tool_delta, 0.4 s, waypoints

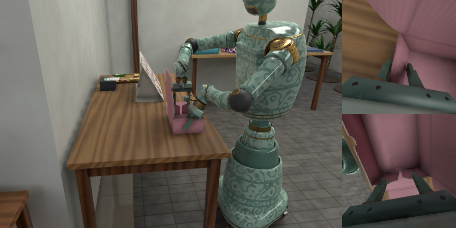R 65 556 1461, 2 100 0, -99 2 -16, 70. L 74 604 1252, -53 84 -7, -12 1 99, 42. Base. Camera 641, 0 40 92, 100 -1 0

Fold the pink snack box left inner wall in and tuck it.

R499500506501500500501 L499490502503500501475 B500500500
